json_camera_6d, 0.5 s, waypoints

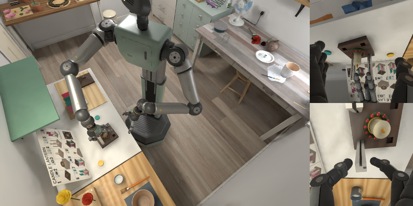R -399 242 1197, 1 56 83, 76 -54 36, 33, tips 0 -26 145, 23 101 130, 0 24 147, -23 100 131. L -198 145 1246, -51 58 63, 24 80 -54, 126, tips 0 76 145, 23 -74 147, 0 -74 147, -23 -74 147. Base. Camera 2105, 3 -53 -84
{"right": {"position": [-0.399, 0.242, 1.197], "rotation": [-0.645, -0.630, 0.433, 0.764, -0.537, 0.357], "gripper": 0.033, "thumb": [0.000, -0.026, 0.145], "index": [0.023, 0.101, 0.130], "middle": [0.000, 0.024, 0.147], "ring": [-0.023, 0.100, 0.131]}, "left": {"position": [-0.198, 0.145, 1.246], "rotation": [0.824, 0.124, 0.552, 0.243, 0.803, -0.544], "gripper": 0.126, "thumb": [0.000, 0.076, 0.145], "index": [0.023, -0.074, 0.147], "middle": [0.000, -0.074, 0.147], "ring": [-0.023, -0.074, 0.147]}, "base": [0.000, 0.000, 0.000]}

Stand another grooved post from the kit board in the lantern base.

{"right": {"position": [-0.450, 0.156, 1.198], "rotation": [-0.646, -0.597, 0.475, 0.763, -0.475, 0.439], "gripper": 0.033, "thumb": [0.000, -0.026, 0.145], "index": [0.023, 0.102, 0.130], "middle": [0.000, 0.025, 0.146], "ring": [-0.023, 0.102, 0.130]}, "left": {"position": [-0.198, 0.145, 1.246], "rotation": [0.825, 0.124, 0.551, 0.243, 0.803, -0.544], "gripper": 0.126, "thumb": [0.000, 0.076, 0.145], "index": [0.023, -0.074, 0.147], "middle": [0.000, -0.074, 0.147], "ring": [-0.023, -0.074, 0.147]}, "base": [0.000, 0.000, 0.000]}
